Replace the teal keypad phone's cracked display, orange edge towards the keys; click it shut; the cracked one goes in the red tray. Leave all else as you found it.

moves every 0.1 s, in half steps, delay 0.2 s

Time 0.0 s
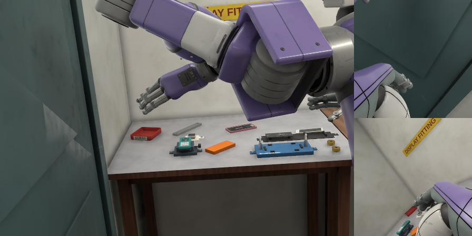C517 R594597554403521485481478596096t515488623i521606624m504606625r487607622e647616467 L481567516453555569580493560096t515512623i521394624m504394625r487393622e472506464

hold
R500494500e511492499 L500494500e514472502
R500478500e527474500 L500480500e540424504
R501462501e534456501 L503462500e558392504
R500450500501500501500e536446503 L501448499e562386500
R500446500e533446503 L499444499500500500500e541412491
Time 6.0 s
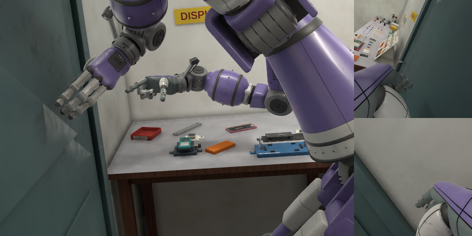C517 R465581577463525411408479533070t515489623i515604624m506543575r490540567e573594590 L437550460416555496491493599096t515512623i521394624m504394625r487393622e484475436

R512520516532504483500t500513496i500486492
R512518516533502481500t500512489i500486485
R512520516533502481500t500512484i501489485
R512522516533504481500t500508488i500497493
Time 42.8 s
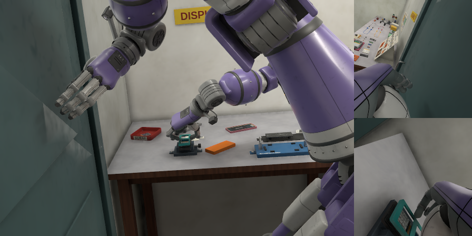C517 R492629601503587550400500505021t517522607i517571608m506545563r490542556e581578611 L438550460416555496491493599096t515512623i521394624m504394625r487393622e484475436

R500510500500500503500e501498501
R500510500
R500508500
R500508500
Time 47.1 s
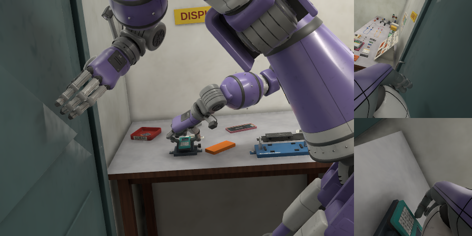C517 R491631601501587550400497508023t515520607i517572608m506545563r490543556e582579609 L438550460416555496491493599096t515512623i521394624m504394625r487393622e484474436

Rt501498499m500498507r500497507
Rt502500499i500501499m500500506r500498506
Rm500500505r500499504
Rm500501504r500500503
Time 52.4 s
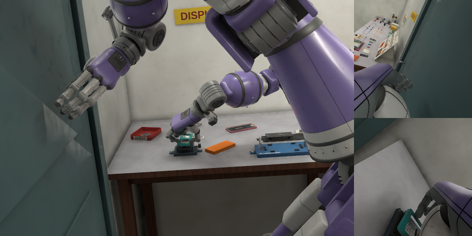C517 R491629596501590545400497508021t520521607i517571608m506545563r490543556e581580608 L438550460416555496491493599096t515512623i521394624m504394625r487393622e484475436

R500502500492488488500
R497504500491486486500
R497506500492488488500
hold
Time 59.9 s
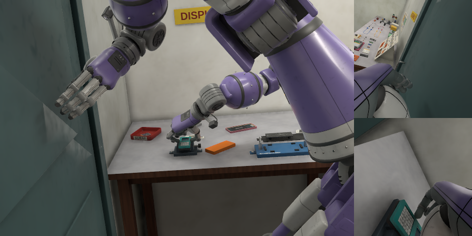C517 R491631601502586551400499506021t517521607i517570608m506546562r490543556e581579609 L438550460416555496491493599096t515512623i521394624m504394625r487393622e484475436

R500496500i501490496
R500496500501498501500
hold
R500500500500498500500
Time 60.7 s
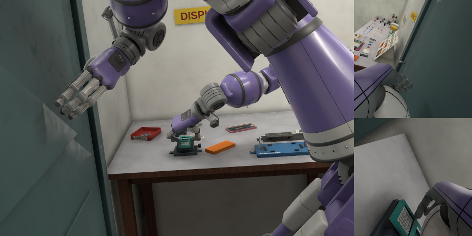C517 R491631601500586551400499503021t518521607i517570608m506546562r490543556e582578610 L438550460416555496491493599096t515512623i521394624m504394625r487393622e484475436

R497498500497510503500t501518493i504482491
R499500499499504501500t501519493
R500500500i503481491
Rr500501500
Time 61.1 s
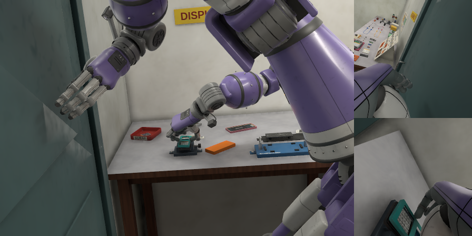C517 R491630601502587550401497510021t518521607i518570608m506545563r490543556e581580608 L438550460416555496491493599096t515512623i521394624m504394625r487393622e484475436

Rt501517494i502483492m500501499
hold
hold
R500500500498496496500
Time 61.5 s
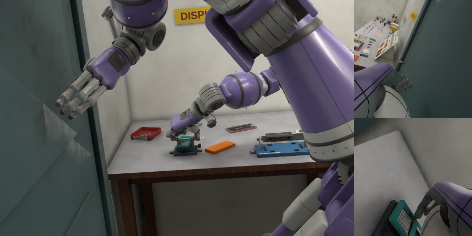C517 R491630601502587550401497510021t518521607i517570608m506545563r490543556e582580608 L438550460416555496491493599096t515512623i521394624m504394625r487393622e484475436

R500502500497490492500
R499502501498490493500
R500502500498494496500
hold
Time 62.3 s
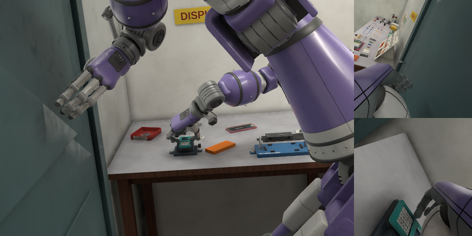C517 R491631601503587548400502504021t518521607i518570608m506546562r490544556e581578611 L438550460416555496491493599096t515512623i521394624m504394625r487393622e484475436

R500504500
hold
hold
R500504500
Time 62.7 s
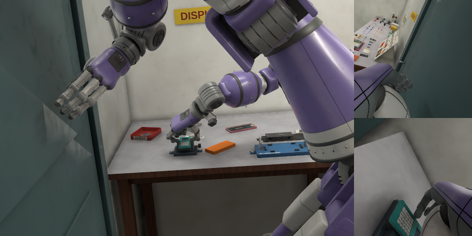C517 R491631601503588548400500506021t517521607i518570608m506546562r490544556e581579610 L438550460416555496491493599096t515512623i521394624m504394625r487393622e484475436

R501506501
R501508501500502500500
R501510501
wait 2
R504512501500502500500
hold
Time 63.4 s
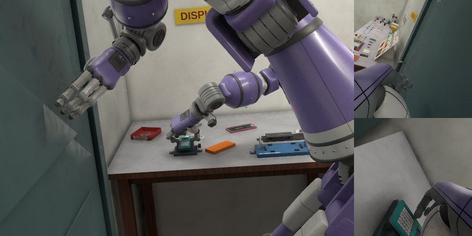C517 R491631601503587548400500507021t517521607i517570608m506546562r490544556e581579609 L438550460416555496491493599096t515512623i521394624m504394625r487393622e484475436

R506514500500502500500
R507516501500502500500
hold
hold
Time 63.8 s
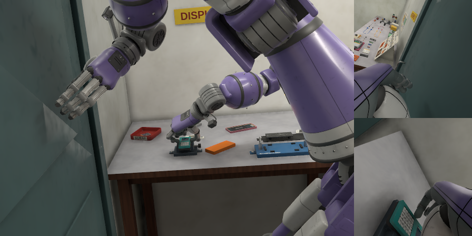C517 R491631601502587549400498509021t516522607i517571608m506546562r490544556e582580608 L438550460416555496491493599096t515512623i521394624m504394625r487393622e484475436

R506518500500502497500
R506520500499502499500
R507522501499502499500
R507524501
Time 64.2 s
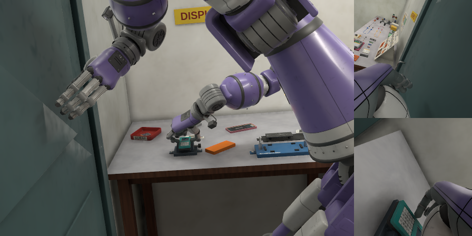C517 R491632601502587549401497510021t515522606i517571608m506546562r490544556e582580608 L438550460416555496491493599096t515512623i521394624m504394625r487393622e484475436

R507524501500502497500
hold
hold
R507520501499504499500
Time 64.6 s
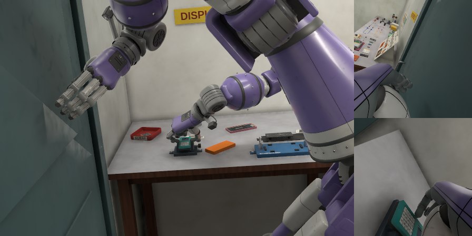C517 R492632601502587549401496511021t514522606i517572607m506546562r490544556e582581607 L438550460416555496491493599096t515512623i521394624m504394625r487393622e484475436

R507518501497508500500
R506518503500508500500e501506493
R506518503500506500500
hold
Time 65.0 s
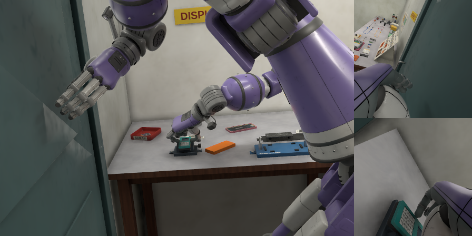C517 R492632601502587548401494514021t514522606i517572607m506546562r490544556e583581606 L438550460416555496491493599096t515512623i521394624m504394625r487393622e484475436

hold
R507520501
R507524501498500496500
R507526501
R507528501
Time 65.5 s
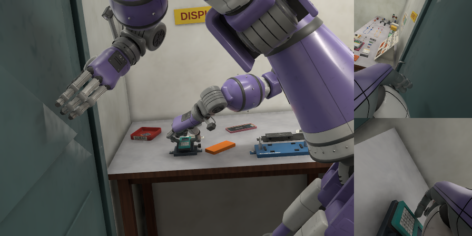C517 R492632601501587548401493515021t513522606i517572607m506546562r490544556e583581606 L438550460416555496491493599096t515512623i521394624m504394625r487393622e484475436

hold
hold
R509526502497500497500
R509526502494500497500
R509530502
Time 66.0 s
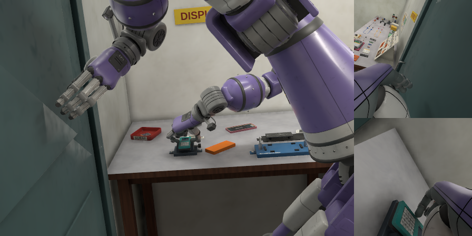C517 R492632601501588548401493515021t513522605i517572607m506546562r490544556e583581606 L438550460416555496491493599096t515512623i521394624m504394625r487393622e484475436

R510532501
R510532501498500496500
hold
hold
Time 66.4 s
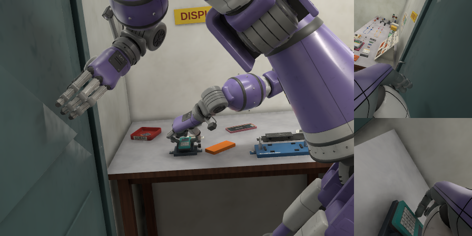C517 R492632601500588547401492515021t513522605i517572607m506546562r490544556e584581607 L438550460416555496491493599096t515512623i521394624m504394625r487393622e484475436

R504516501500498494500t505515497
R499502501498496493500t505514498i503482495
R499496501498496493500t504513497i502483495
R500494500500496494500i502485495
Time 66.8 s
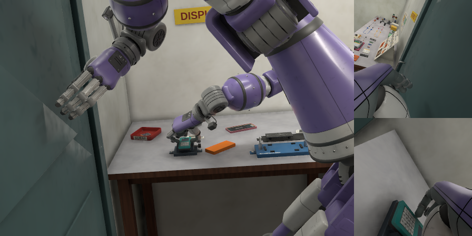C517 R491632601501589546401494513021t514522606i517571608m506546562r490544556e583580608 L438550460416555496491493599096t515512623i521394624m504394625r487393622e484475436

R501494501
Rt502513495
hold
Ri502486494
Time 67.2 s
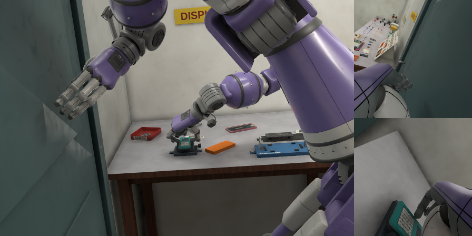C517 R491631601502589546401496511021t516522608i517570609m506546562r490544556e582579609 L437550460416555496491493599096t515512623i521394624m504394625r487393622e484475436

Rt500509497i501490496
R500498500t500503499i500496499
Rt500499500i500501500
Rt500498500i500502500
R500500500t500497500i500503500
Rt499495500i499506500m500499503r500499503
Rt500494501i499508500m500499506r500498506
Rr500497507
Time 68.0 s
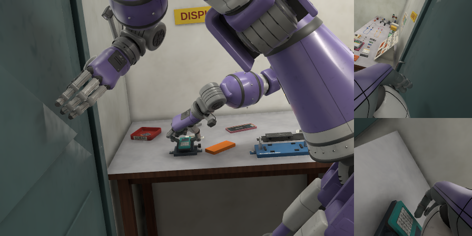C517 R491631601502589546401496511024t516520608i517573609m506545562r490544556e582579609 L438550460416555496491493599096t515512623i521394624m504394625r487393622e484475436

R500498500i499503500m500500506r500498506
R500482500m500500506r500499504
R498464496m500499505r500500503
R489448479
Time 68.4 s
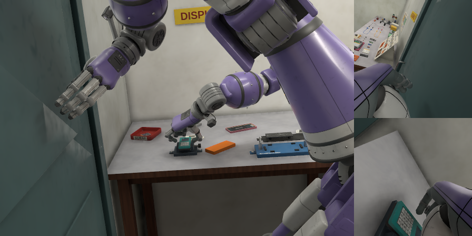C517 R491631601502589546401496511032t516514608i516580609m506544570r490540564e582579609 L438550460416555496491493599096t515512623i521394624m504394625r487393622e484475436

R480438463m500499502
R474432449m500500501e448530483
R472436445
R477448454
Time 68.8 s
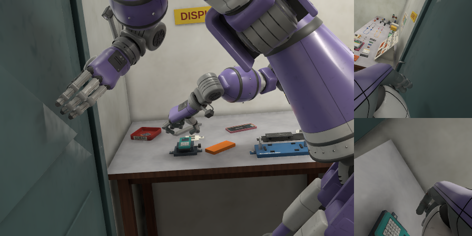C517 R488619595502589546401496511032t516514608i516579609m506543574r490541566e575583607 L438550460416555496491493599096t515512623i521394624m504394625r487393622e484475436

R483464468
R492482485
R497494494
hold
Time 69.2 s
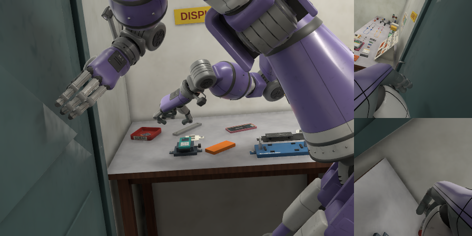C517 R484609587502589546401496511032t516514608i516579609m506543574r490541566e566587603 L437550460416555496491493599096t515512623i521394624m504394625r487393622e484475437

hold
hold
hold
hold
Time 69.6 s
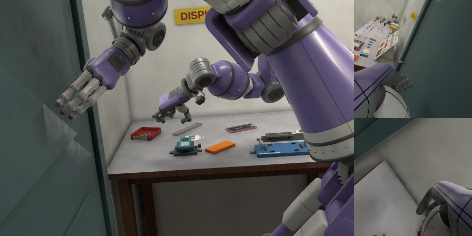C517 R484609586502589546401496511032t516514608i516579609m506543574r490541566e566588603 L438550460416555496491493599096t515512623i521394624m504394625r487393622e484475436

hold
hold
hold
hold
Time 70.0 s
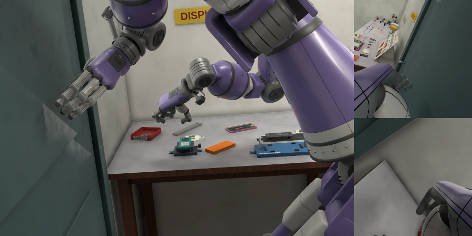C517 R484609586502589546401496511032t516514608i516579609m506543574r490541566e566588603 L438550460416555496491493599096t515512623i521394624m504394625r487393622e484475436

done
